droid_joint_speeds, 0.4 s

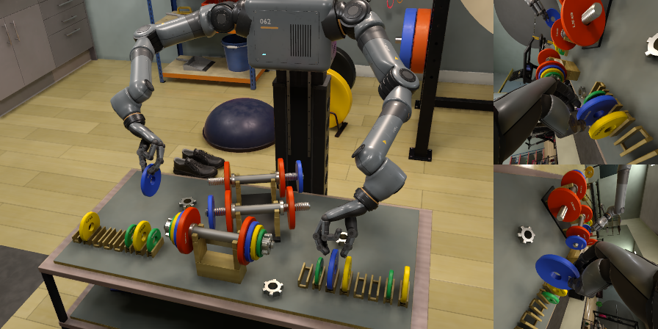R joints 11 76 -23 107 106 -37 -95, 580 -324 937, 64 0 -77, 2 100 1, 6, tips 17 37 123, 25 60 125, 6 60 124, -14 43 56. L joints 49 42 -41 54 101 -51 -107, 739 262 873, 56 -1 -83, 2 100 1, 27, tips 17 -25 124, 25 -68 125, 6 -69 124, -13 -40 66. Torso joints 707. Base. Camera 1695 380 1727, -80 -28 -53, -29 95 -6

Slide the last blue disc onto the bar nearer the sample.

[0.00, 0.01, 0.00, 0.01, 0.00, 0.01, 0.01, 1.00, 0.000, 0.000, 0.000, 0.000, 0.000, 0.000, 0.000, 0.000, 0.000, 0.000, 0.000, 0.000, -0.02, -0.05, 0.02, -0.08, 0.00, 0.02, -0.10, 0.71, 0.000, 0.000, 0.000, 0.000, 0.000, 0.000, 0.000, 0.000, 0.000, 0.000, 0.000, 0.000, 0.000, 0.000, 0.000, 0.000]
